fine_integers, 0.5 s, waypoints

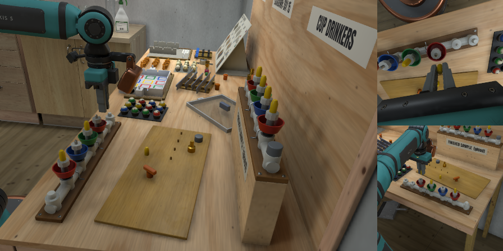R 461 107 132, 0 0 -100, 2 100 0, 12. Camera 729 -625 496, -3 88 -48, 100 6 6
46125,10670,13150,315,31374,-4,1237

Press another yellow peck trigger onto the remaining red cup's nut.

43906,10183,13152,306,31434,-29,18
